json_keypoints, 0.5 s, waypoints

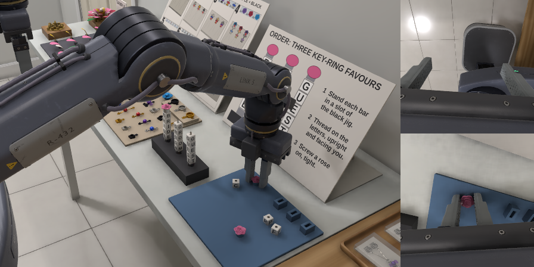R 640 -55 21, 0 0 -100, 48 -88 0, 21. L 262 217 230, 0 0 -100, 0 -100 0, 110. Base. Camera 230 -654 615, 35 75 -56, 91 -42 0
{"right": {"points": [640.5, -55.2, 141.4, 630.7, -36.6, 21.5, 650.2, -72.5, 21.4]}, "left": {"points": [261.8, 217.0, 350.1, 261.6, 151.9, 230.1, 261.6, 281.9, 230.0]}, "base": [0.0, 0.0, 0.000]}

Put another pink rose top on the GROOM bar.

{"right": {"points": [637.3, -50.1, 169.1, 631.1, -41.3, 49.1, 642.8, -58.0, 49.0]}, "left": {"points": [261.7, 217.0, 350.0, 261.6, 152.1, 230.0, 261.6, 282.1, 230.1]}}
